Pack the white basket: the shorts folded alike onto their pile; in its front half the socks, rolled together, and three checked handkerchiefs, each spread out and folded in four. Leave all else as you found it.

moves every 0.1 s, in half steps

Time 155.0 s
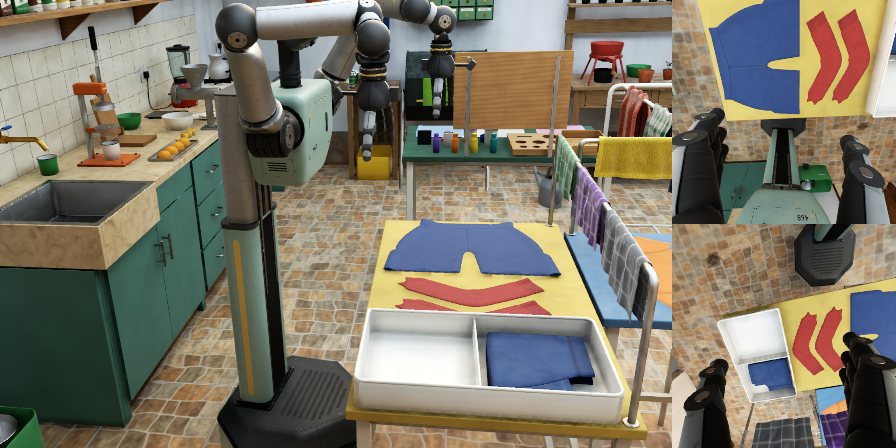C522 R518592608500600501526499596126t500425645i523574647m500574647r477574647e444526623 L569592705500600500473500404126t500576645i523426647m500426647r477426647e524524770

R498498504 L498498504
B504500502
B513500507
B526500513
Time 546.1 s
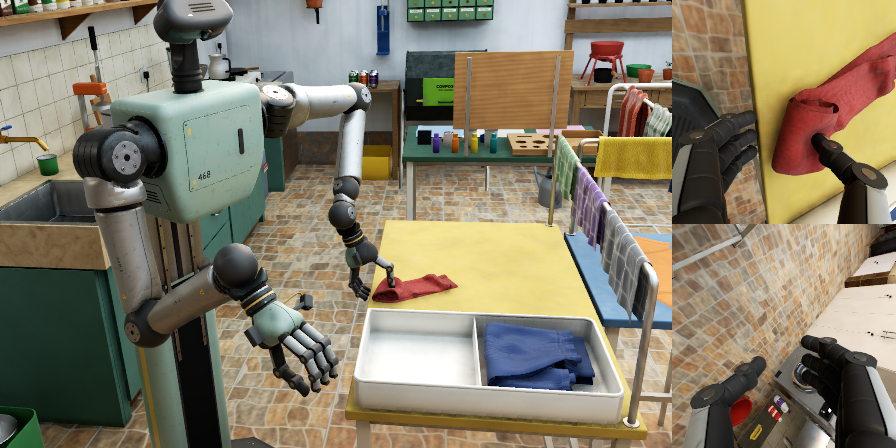C522 R485657477554575461560433456040t500470645i523528647m500528647r477528647e397665541 L521708655540591490589459478062t500541645i523461647m500461647r477461646e508588721

L497506500e505506496
L497506500e506504495
L497508500t500499500e503506495
L497508500e505506493
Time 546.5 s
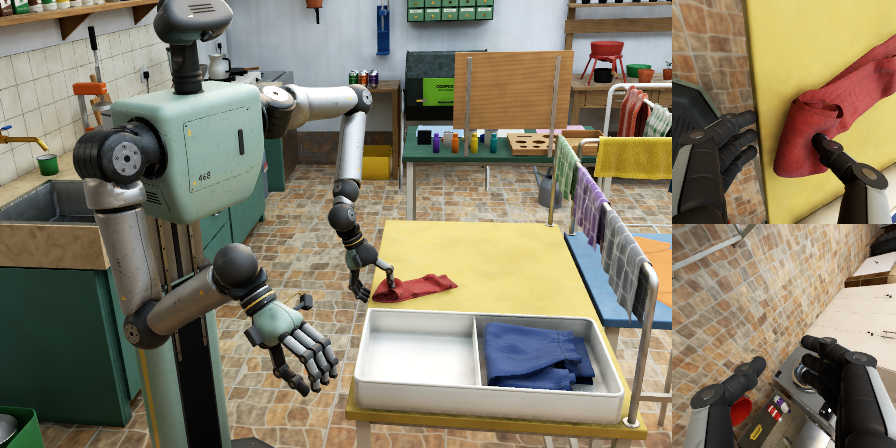C522 R485657477554574461560433456040t500470645i523528647m500528647r477528647e397665540 L521710655540591490589459478063t500541645i523461647m500461647r477461646e509589720

L497510500e505508493
L497498500
Lt500498501
L498498501
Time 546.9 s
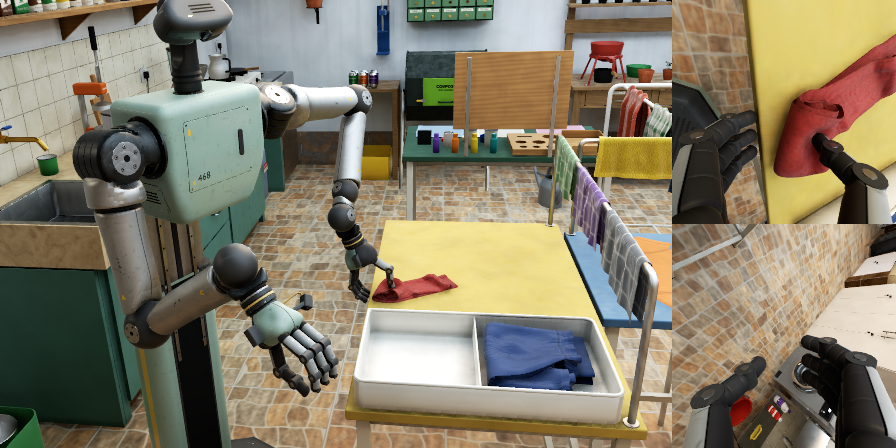C522 R485657477554574461560433456040t500470645i523528647m500528647r477528647e397665540 L521710655540591490588459479063t500542645i523461647m500461647r477461646e509589720

hold
Lt500498500
Lt500498500
hold
L496504501500500497500t500498500
L496506501501500494500
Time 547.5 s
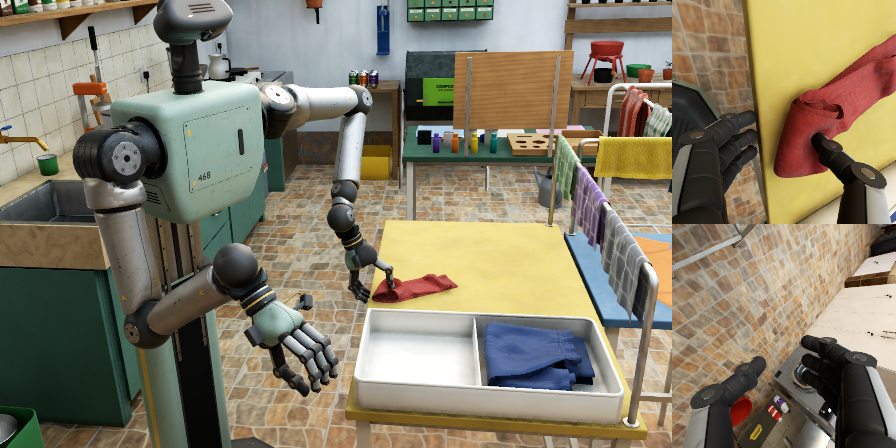C522 R485657477554574461560433456040t500470645i523528647m500528647r477528647e397665540 L521710655542590490588457479063t500541645i523461647m500461647r477461646e509590720

L493506501498500491500
L491506502497500490500
L488508502497500490500t500497500
L487506503498500488500
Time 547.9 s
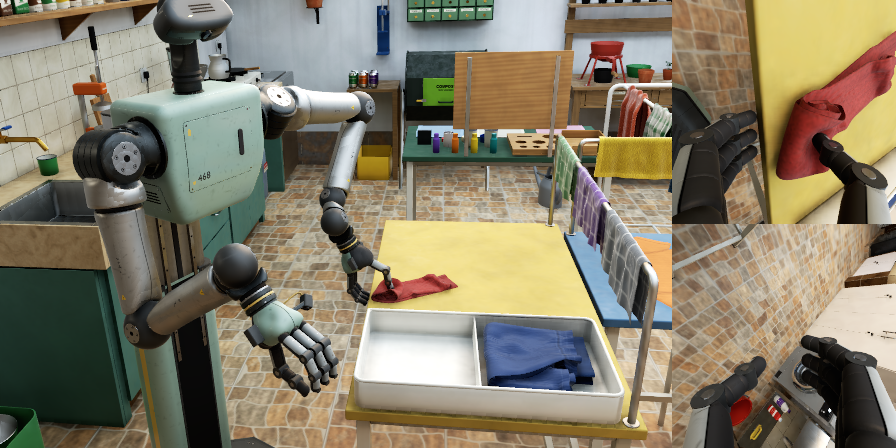C522 R485657477554574461560433456040t500470645i523528647m500528647r477528647e397665540 L520711655549587488584450480064t500542645i523461647m500461647r477461646e511594717

L484506503498502488500
L483506504498502488500
L481506505498500488500t500495499e502552480
L478506505498500488500
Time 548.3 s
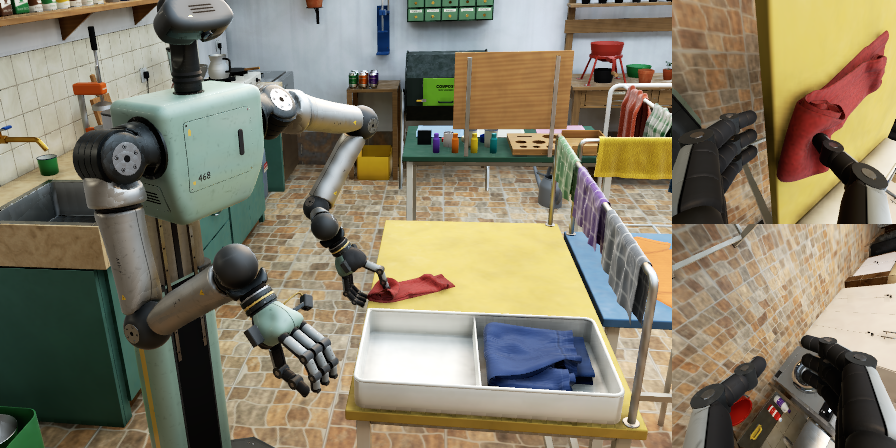C522 R485657477554575461560433456040t500470645i523528647m500528647r477528647e397665540 L517712655556582486579442481064t500543645i523461647m500461647r477461646e513603713

L475506504498500488500t500494499
L474506503497500490500e486556486
L474504500497500490500t500494500e465550508
L474504506500500490500e448544521
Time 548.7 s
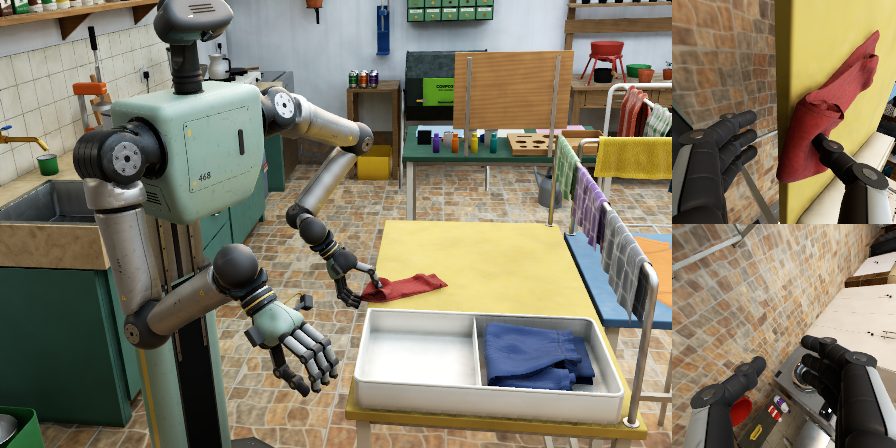C522 R485657477554574461560433456040t500470645i523528647m500528647r477528647e397665540 L513713656562577485575436482063t500542645i523461647m500461647r477461646e509615711

L473504501498500491500t500494500e441536529
L474504500497500493500e435528534
L481502508499500493500t500494500e437518533
L490500510501500494500e462508520
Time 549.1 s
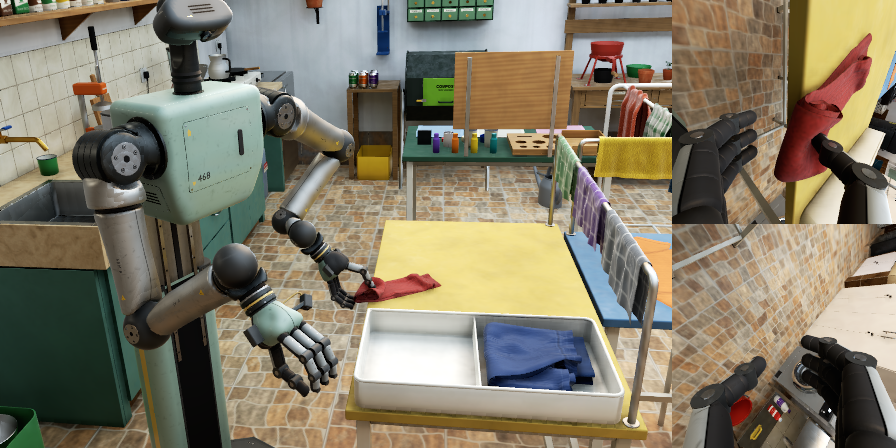C522 R485657477554574461560433456040t500470645i523528647m500528647r477528647e397665540 L509713657567573484571431483062t500541645i523461647m500461647r477461646e496621718

Lt500494500
hold
hold
hold
hold
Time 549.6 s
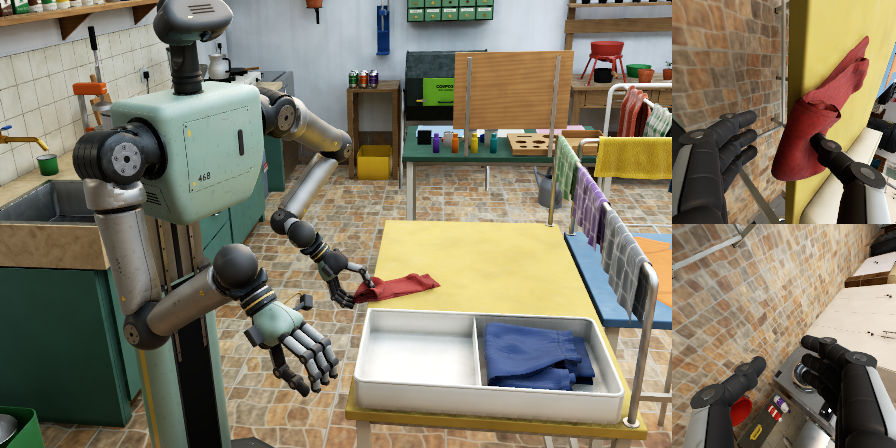C522 R485657477554574461560433456040t500470645i523528647m500528647r477528647e397666540 L509713657567572484570431483061t500539645i523461647m500461647r477461646e494622719

L497498500t500496500
L497496500e494496505
L498494501t500497500e492494506
L498494501e494494505
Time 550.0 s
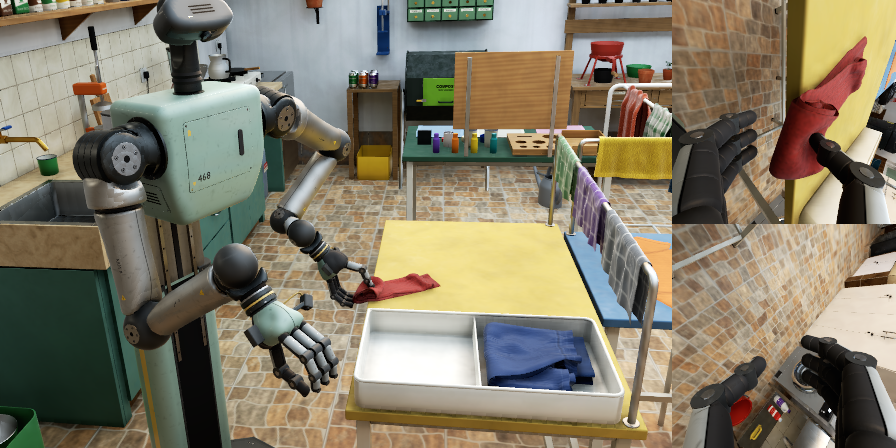C522 R485657477554574461560433456040t500470645i523528647m500528647r477528647e397665540 L509712657567572484570431483060t500538645i523461647m500461647r477461646e493621720

Lt500499500
hold
hold
L499498498500500497500t500496500i500504500m500503500r500503500
L502496499t500495500i500505500m500505500r500505500e490504503
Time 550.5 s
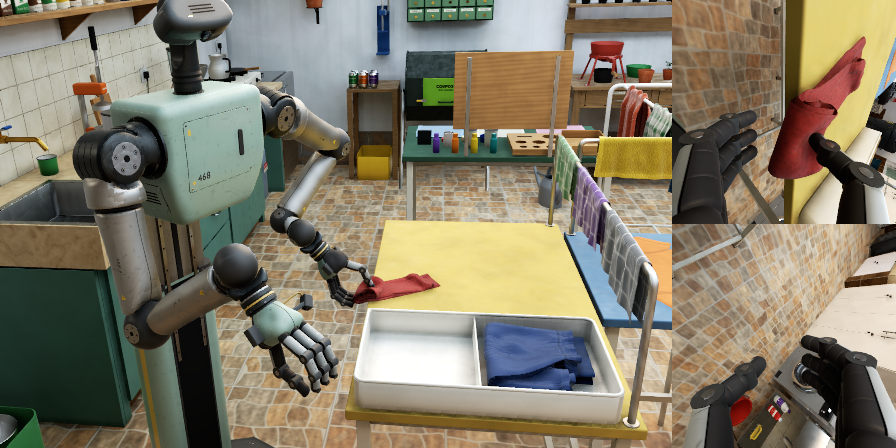C522 R485657477554575461560433456040t500470645i523528647m500528647r477528647e397665540 L509712657568572484570430483059t500538645i523461647m500461647r477462646e492621720

L502496499499500496500t500495500i500505500e487502506
L502496499499502496500t500495500i500505500m500505500r500505500e490502503
L502498499499500496500t500495500i500505500m500505500r500505500e490504503
L503496497499500496500t500495500i500505500m500505500r500505500e488504504
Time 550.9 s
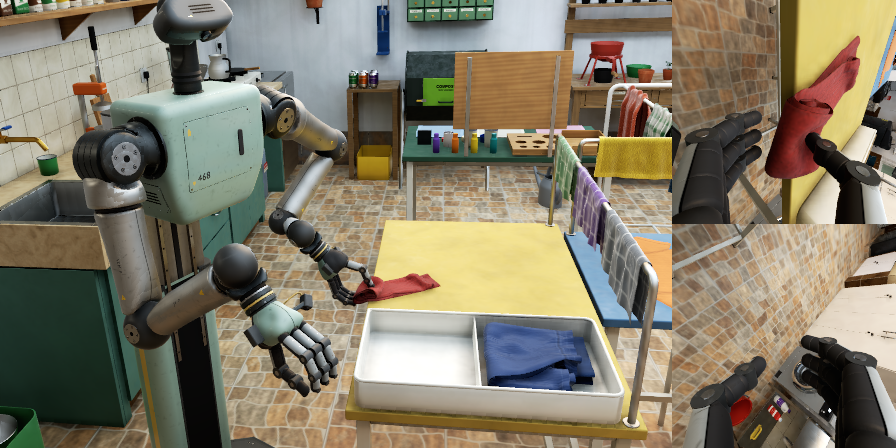C522 R485657477554574461560433456040t500470645i523528647m500528647r477528647e397665540 L510711657570570483568428483050t500534645i523466647m500466647r477467647e490622721

L502496499498500494500t500495500i500505500m500505500r500505500e488504504
L502496499498500494500t500494500i500505500m500505500r500505500e488506502
L502496499499500496500t500494500i500506500m500505500r500505500e487504503
L502496499499500496500t500494500i500505500m500505500r500505500e488504504
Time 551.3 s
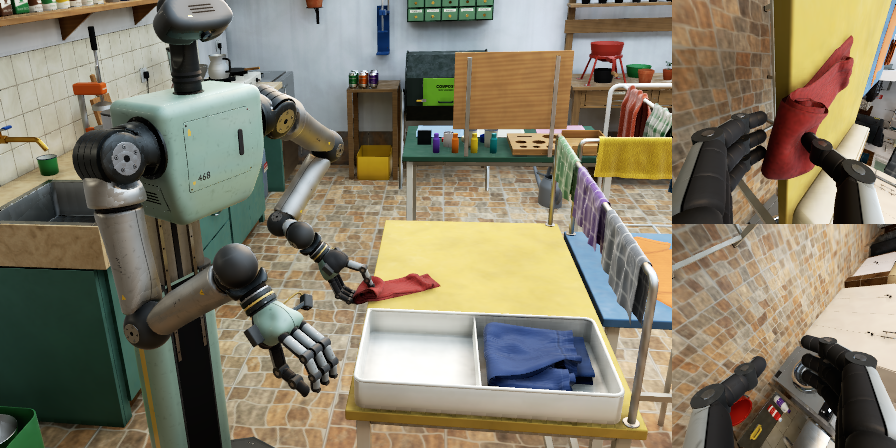C522 R485657477554574461560433456040t500470645i523528647m500528647r477528647e397665540 L511710657572567483565426484040t500529645i523472647m500472647r477472647e487622722

L502496499499500496500t500494500i500505500m500505500r500505500e488504504
L502496499499500496500t500494500i500506500m500505500r500505500e488502504
L500494497t500494500i500506500m500505500r500505500e490500503
L499494498t500494500i500506500m500505500r500505500e493498503
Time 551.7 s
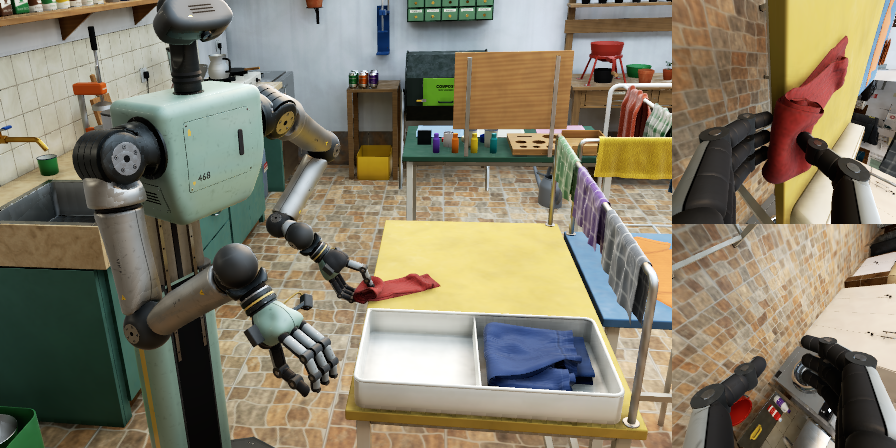C522 R485657477554574461560433456040t500470645i523528647m500528647r477528647e397665540 L511709656574565482563424485027t500523646i523479647m500478647r477479647e485623723

L502494499t500494499i500506500m500505500r500505500e494496505
L502494499t500493499i500506500m500505500r500505500e494496505
L500494500t500493499i500506500m500505500r500505500e495496504
L502494499i500506500m500505500r500505500e495496504
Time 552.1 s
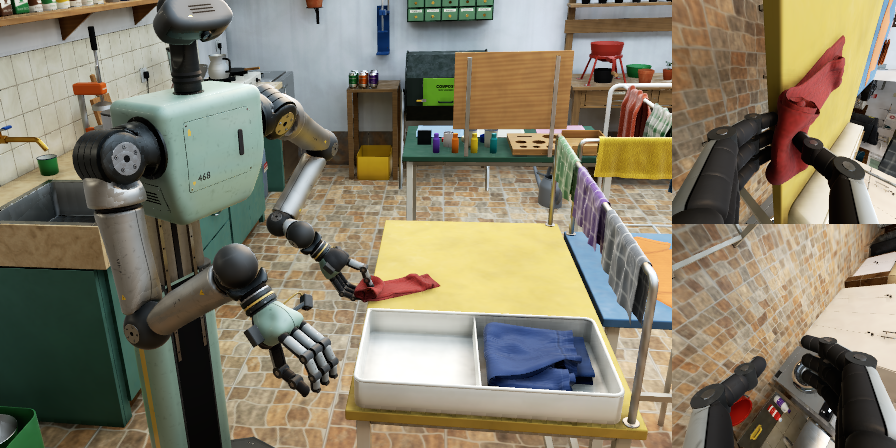C522 R485657477554574461560433456040t500470645i523528647m500528647r477528647e397665540 L512708656574565482563424485017t500518645i523486647m500483647r477484647e483622724

L502494499t500494500i500506500m500506500r500505500e494496505
L502494499t500494500i500506500m500506500r500506500e494496505
L500492500501500502500t500493499i500507499m500506499r500506499e499492506
L500490500502500506500t500498499i500507499m500507499r500506500e505484506
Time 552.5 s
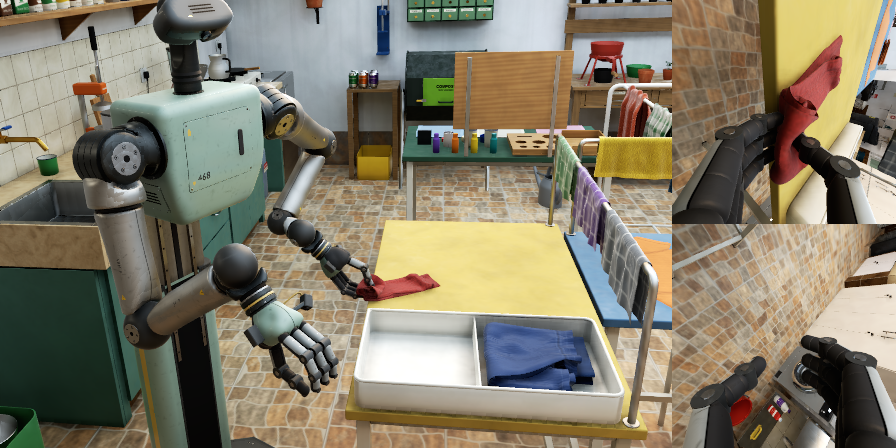C522 R485657477554574461560433456040t500470645i523528647m500528647r477528647e397665540 L513707656574565482563424484012t500516646i523491648m500487648r477488647e482621725

L500492500502500509500i500507499m500508499r500506500e509480508
L497494500502500509500i500507499r500506499e506482508
L497494500i500507499m500508499r500507499
Lm500508499r500507499
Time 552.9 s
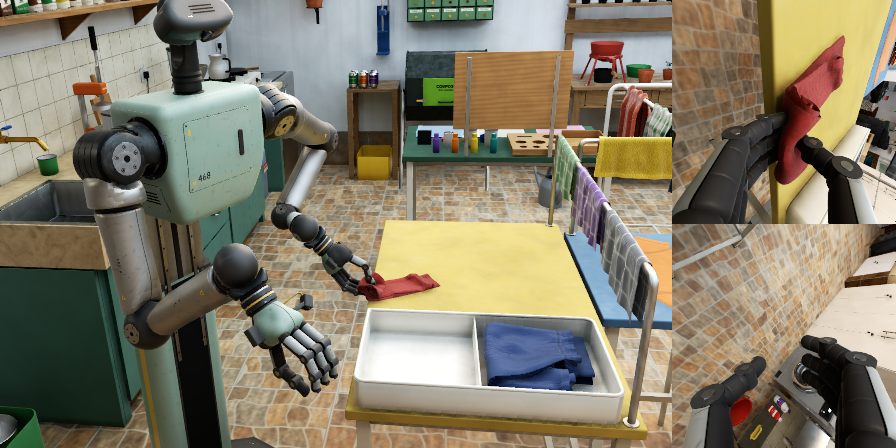C522 R485657477554574461560433456040t500470645i523528647m500528647r477528647e397665540 L513706656570569483567428483012t500520647i523496648m500491648r477493647e483617726

Lm500509498r500507499
Lt500493498m500505498r500503499
Lt500488496i500505498m500506497r500504498
Lt500485495i500507497m500507496r500505497
Lt500484494m500508496
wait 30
L502490499502498512500
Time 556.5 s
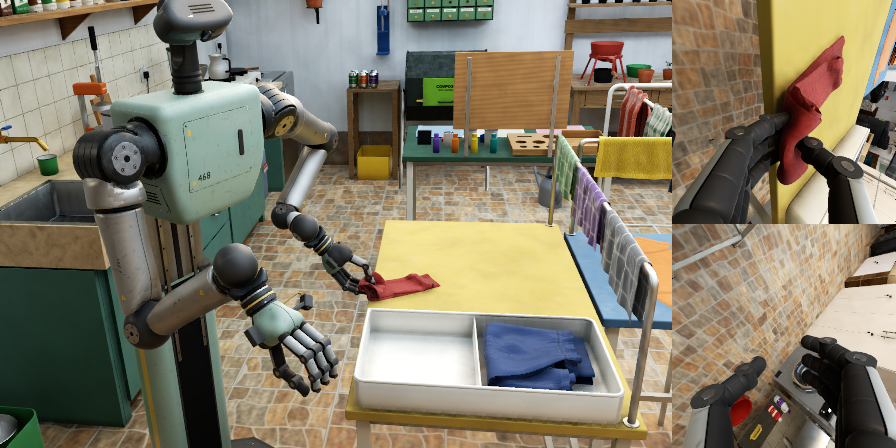C522 R485657477554574461560433456040t500470645i523528647m500528647r477528647e397665540 L513706656570569483567428483010t500520646i523498648m500492648r477495647e484617726

L506482498503496523500
L510478497506496526500
L510478497506496526500
L509480498504496525500
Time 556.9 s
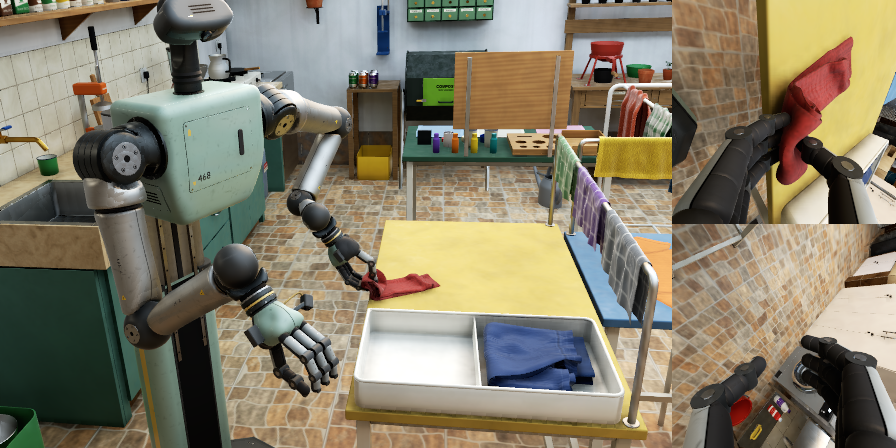C522 R485657477554574461560433456040t500470645i523528647m500528647r477528647e397665540 L515702656557581487580442484010t500519646i523498648m500491648r477495647e496604726

L506484498503496523500
L503486497503496520500
L504486499504496517500
L503490500504498517500
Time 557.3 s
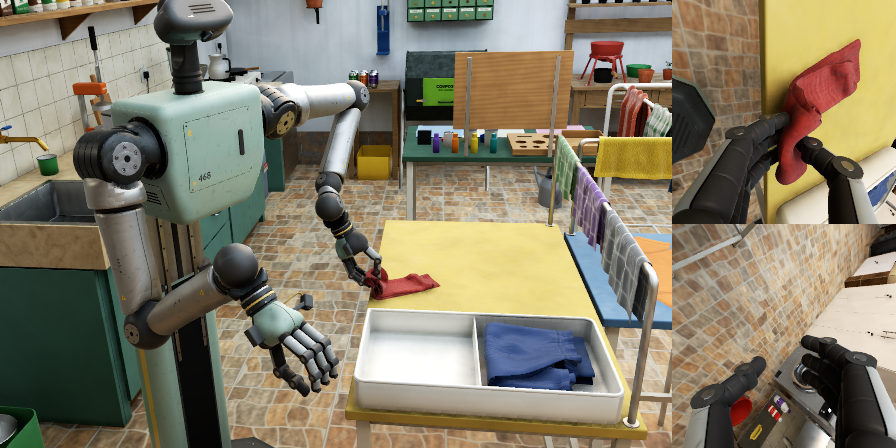C522 R485657477554574461560433456040t500470645i523528647m500528647r477528647e397665540 L516700655545589491588455485010t500519646i523498648m500491648r477495647e508585721

L504490502503498520500
L507490502503494523500
L508490504503492523500
L510490502503492526500
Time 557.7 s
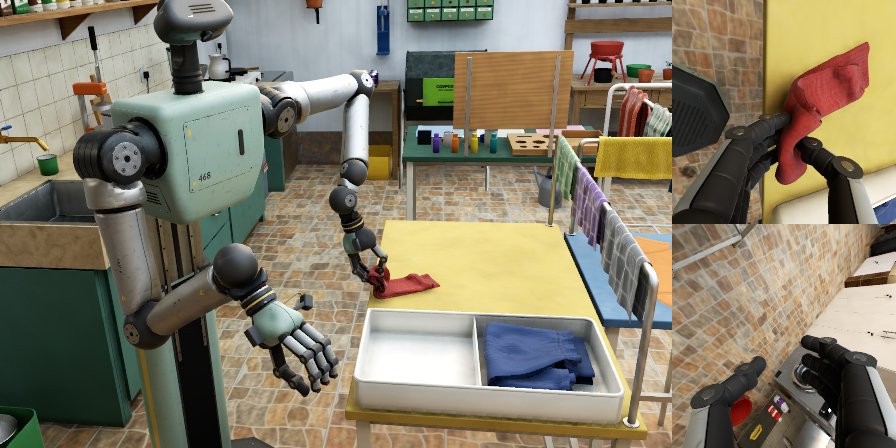C522 R485657477554574461560433456040t500470645i523528647m500528647r477528647e397665540 L518698655533594494593467486010t500519646i523498648m500491648r477495647e510579719

L511492501504492527500
L514492502504492527500
L515490503504492527500
L516492500501490527500
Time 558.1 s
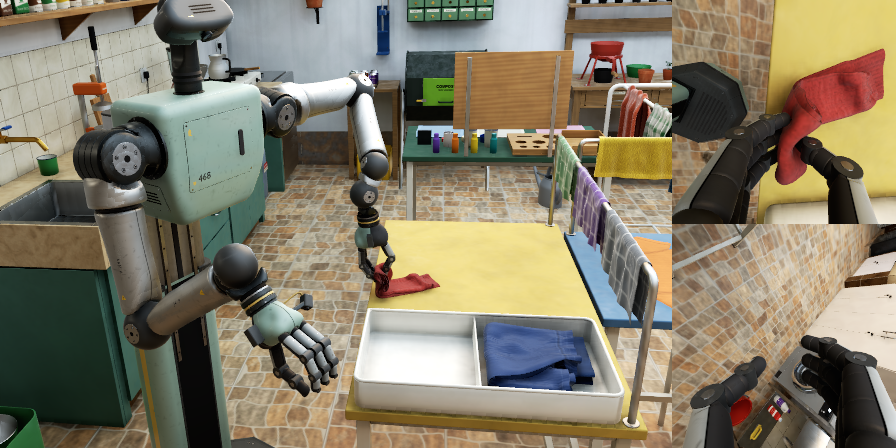C522 R485657477554574461560433456040t500470645i523528647m500528647r477528647e397665540 L522696656511599498599489492010t500518646i523498648m500491648r477495647e510582719

L516492500503490526500
L517494502503492526500
L517494502503492526500
L517496502501492527500
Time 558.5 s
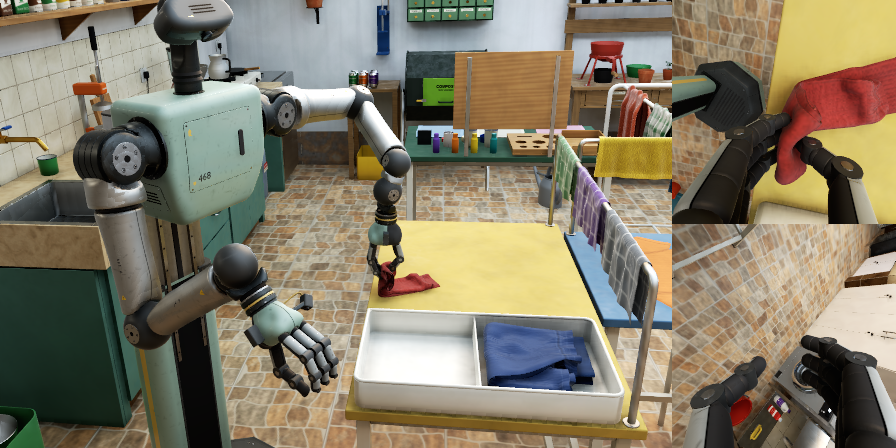C522 R485657477554574461560433456040t500470645i523528647m500528647r477528647e397665540 L525695656493600500600507498010t500518646i523498648m500491648r477495647e510592719

L516498500500492526500
L517498502500490526500e512544477
L517500502499490524500e520526474
L518500501498492522500e526504474
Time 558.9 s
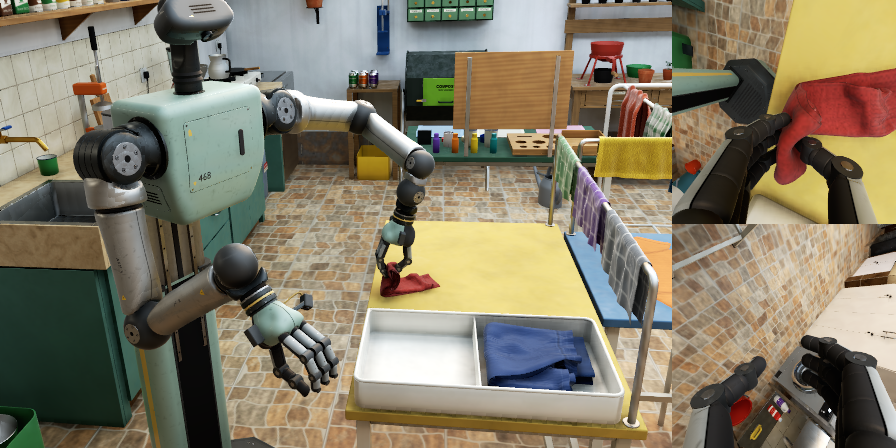C522 R485657477554574461560433456040t500470645i523528647m500528647r477528647e397665540 L529695657471596497596529506010t500518646i523498648m500490648r477495647e513600715

L518502503499492521500e530494471
L518500503499492521500e532494467
L517502502498492522500e532494464
L515504503498490522500e537490460
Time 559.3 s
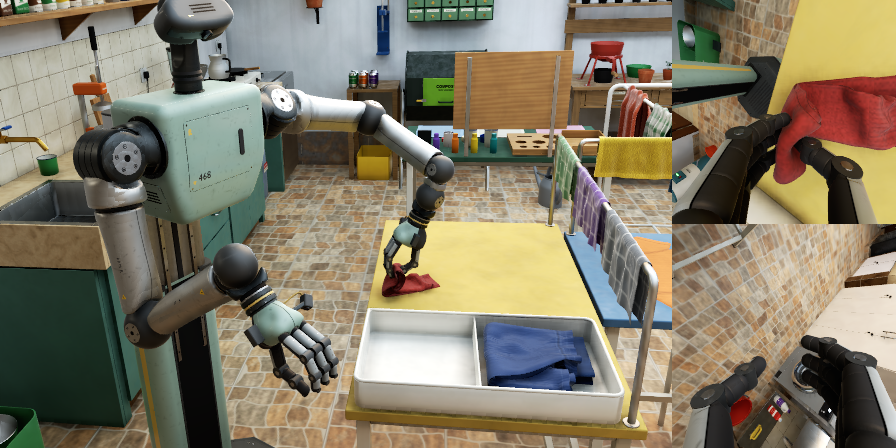C522 R485657477554574461560433456040t500470645i523528647m500528647r477528647e397665541 L533695657455589494589545511010t500518646i523498648m500490648r477495647e520599708

L517504505498490522500e536488456
L514504504499490524500e543492445
L511506507497492525500t500488496e544496437
L508510507496492524500e539504433
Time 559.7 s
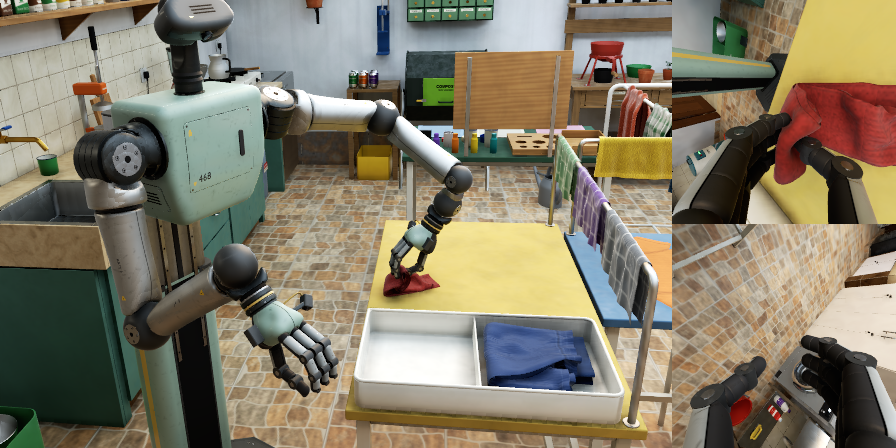C522 R485657477554575461560433456040t500470645i523528647m500528647r477528647e397666540 L537697658440579488577561516009t500517645i523498648m500490648r477495647e528597697

L505514506494492525500e542512418
L505512506496494521500e535516418
L504504502e519510454
hold
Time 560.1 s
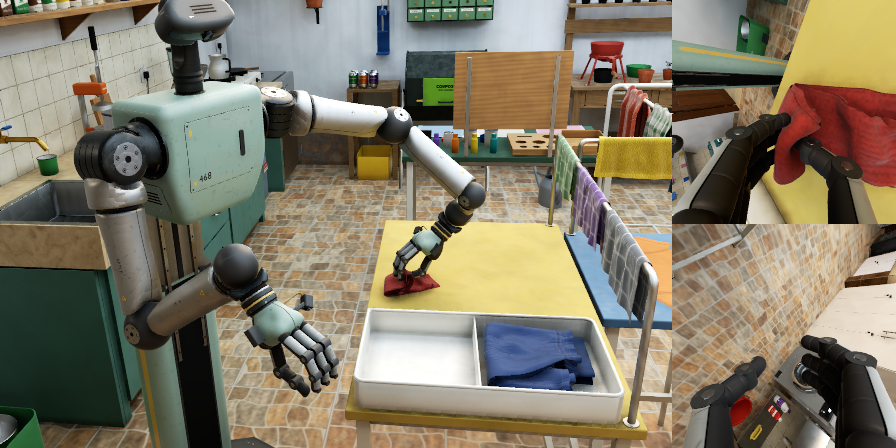C522 R485657477554575461560433456040t500470645i523528647m500528647r477528647e397665540 L538699659430569483567572517009t500517645i523498648m500490648r477495647e534599683

hold
L496498501
L497498500
hold
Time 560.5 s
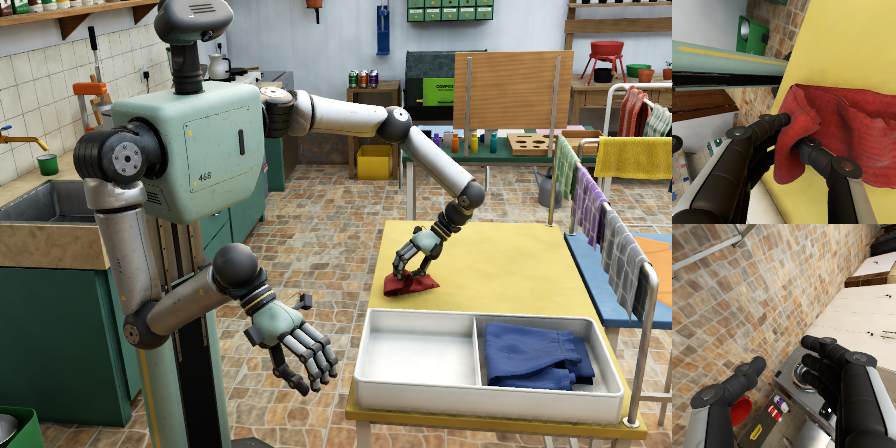C522 R485657478554574461560433457040t500470645i523528647m500528647r477528647e397665540 L538699659430570483568572517009t500517645i523498648m500490648r477495647e534599683

L497498500
L497498503502500490500
L497498505505500481500e483466555
L498498507506498475500
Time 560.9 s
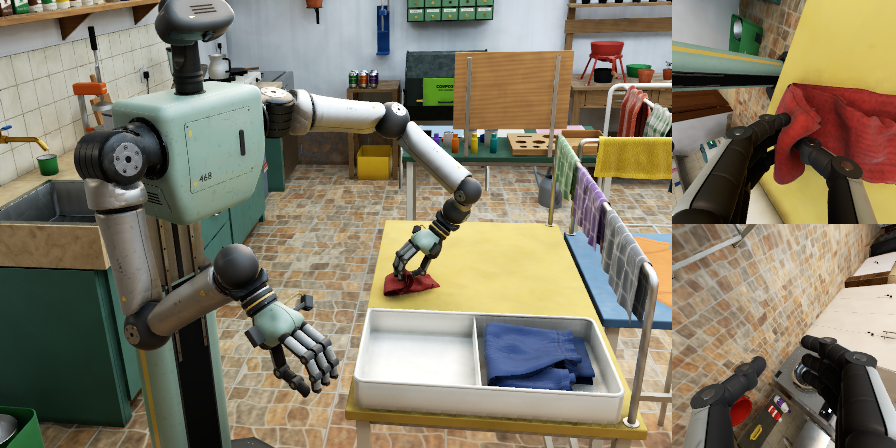C522 R485657477554575461560433456040t500470645i523528647m500528647r477528647e397666540 L539699659435575485572566518009t500517645i523498648m500490648r477495647e532595690

L498498504506498475500
L500498503506498475500
L498500501506500475500
L497500503506500475500
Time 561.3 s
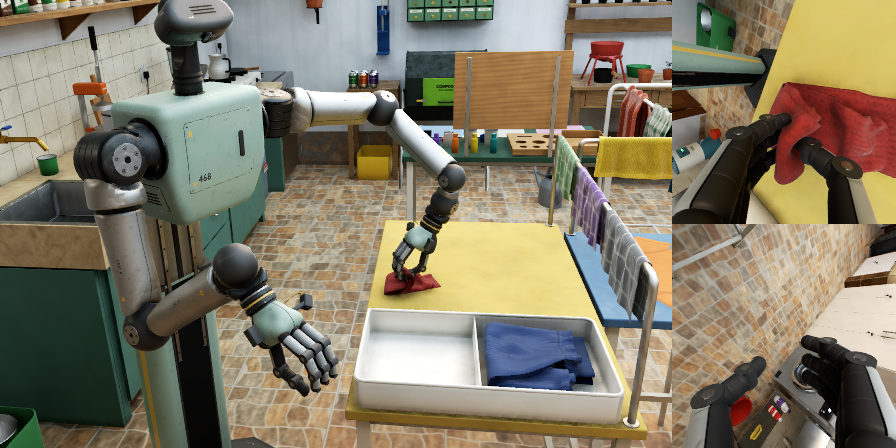C522 R485657477554574461560433456040t500470645i523528647m500528647r477528647e397666539 L539700660451586488584551522010t500517646i523498647m500490648r477495647e526590702

L497498503506500475500
L495500504506500475500
L496500501507500477500
L496500501507498477500
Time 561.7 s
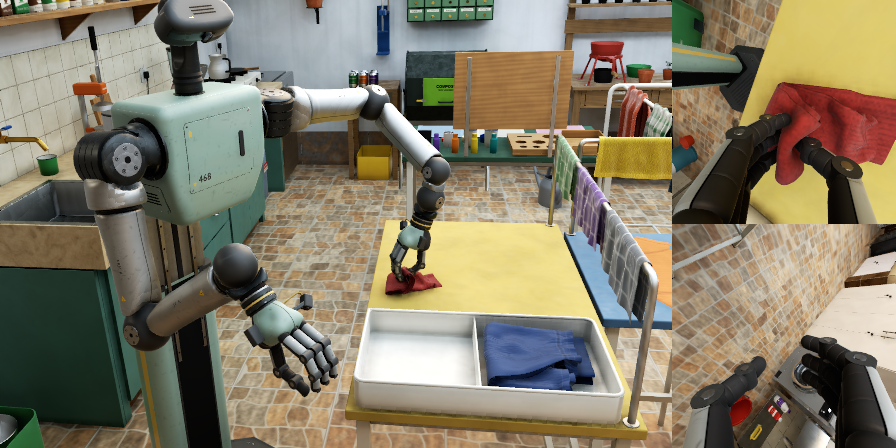C522 R485657477554574461560433456040t500470645i523528647m500528647r477528647e397666539 L539700661468594492591533523010t500518646i523498647m500491648r477495647e520588709

L496500501506500475500
L493502501506500475500
L493502501507500477500
L494502499507500477500
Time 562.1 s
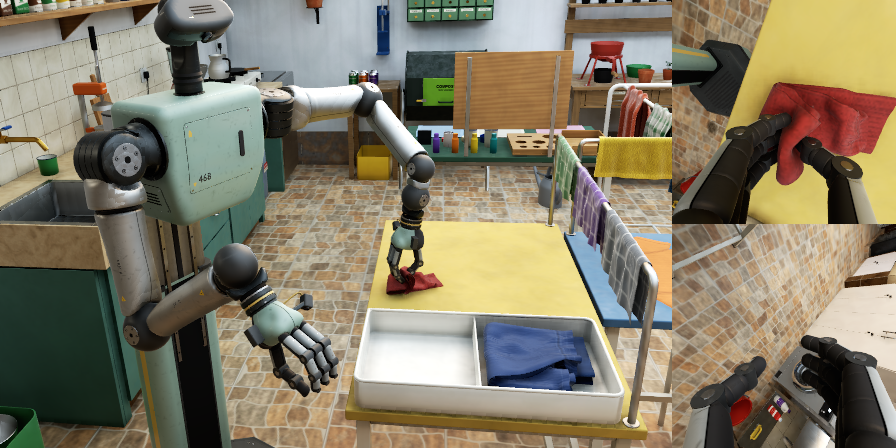C522 R485657477554574461560433456040t500470645i523528647m500528647r477528647e397666539 L539701661484599496595517525009t500518646i523499647m500491648r477495647e516587714

L494502499505500478500
L496500501502500486500
hold
hold
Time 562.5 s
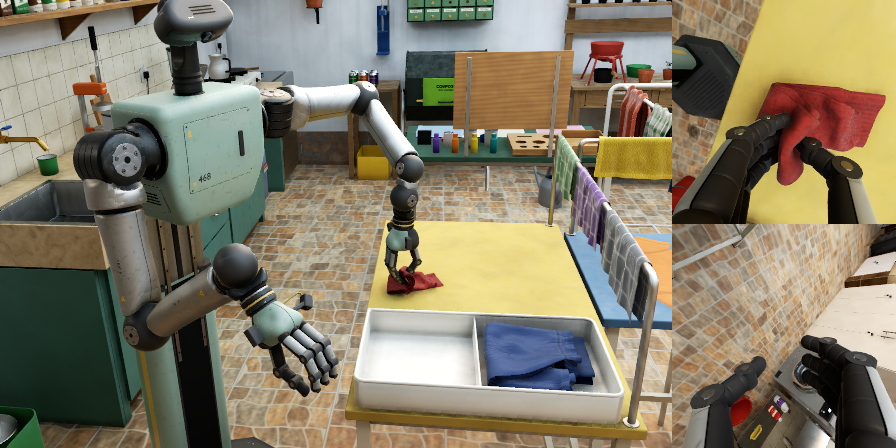C522 R485657477554574461560433456040t500470645i523528647m500528647r477528647e397666539 L539702661497600499597504525009t500518646i523499647m500491648r477496647e514587716

Lt500491497
Lt500503499
Lt500508502
Lt500508502
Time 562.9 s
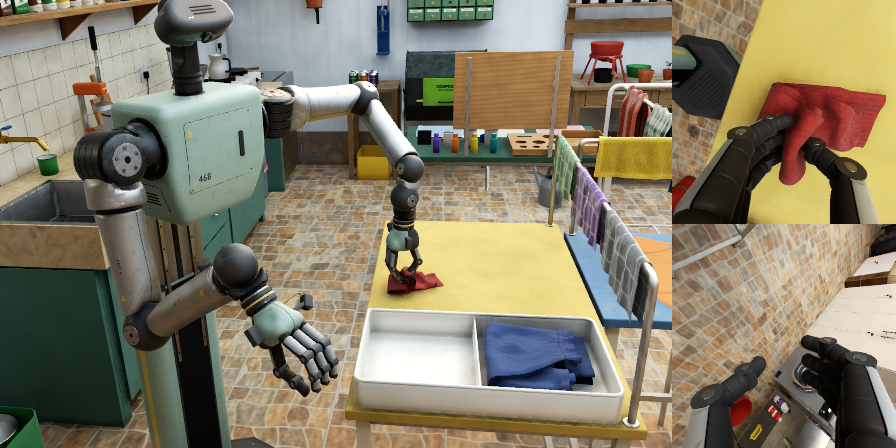C522 R485657477554574461560433456040t500470645i523528647m500528647r477528647e397666539 L539702661497600499597504525012t500525647i523502646m500495646r477498646e514587716

Lt500508501
Lt500509501
Lt500509501
Lt500509500
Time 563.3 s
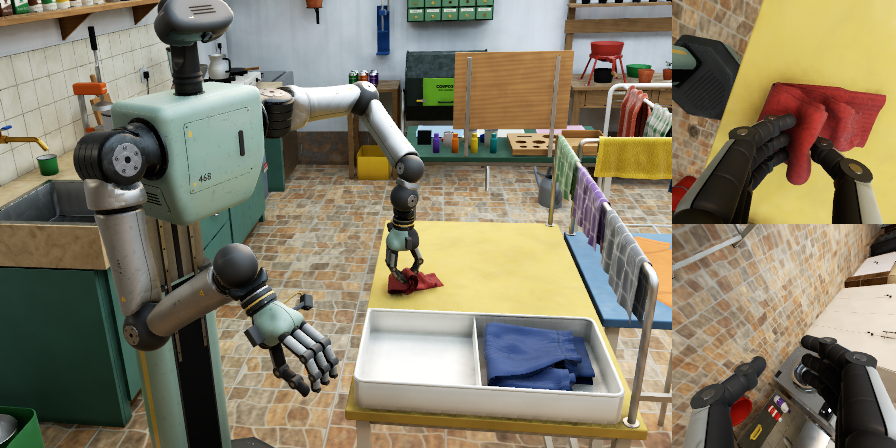C522 R485657477554574461560433456040t500470645i523528647m500528647r477528647e397666539 L539702661497600499597504525018t500535649i523504645m500499645r477500645e514587716

Lt500509500
Lt500509500
Lt500509500
Lt500509500
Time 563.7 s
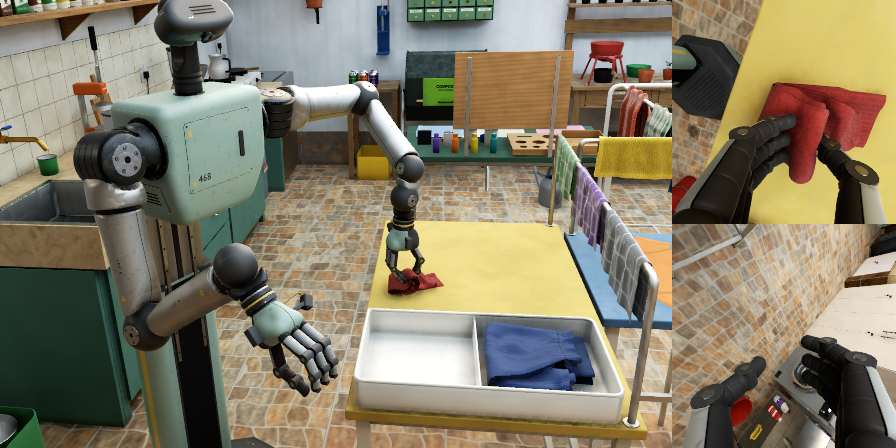C522 R485657477554574461560433456040t500470645i523528647m500528647r477528647e397666539 L539702661497600499597504525027t500544649i523504645m500500645r477500645e514587716

Lt500509499
Lt500509499
Lt500509499
Lt500509499
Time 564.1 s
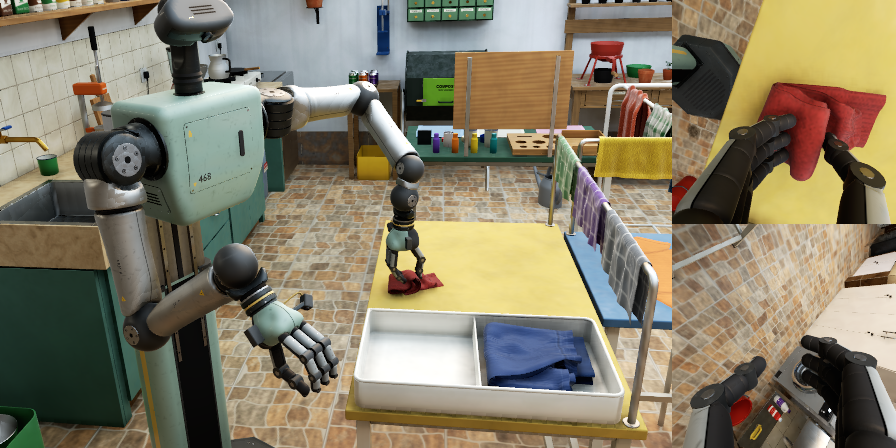C522 R485657477554574461560433456040t500470645i523528647m500528647r477528647e397666539 L539702661497600499597504525036t500554648i523504645m500500644r477500645e514587716

Lt500509498
Lt500509498
Lt500509498
L500496500
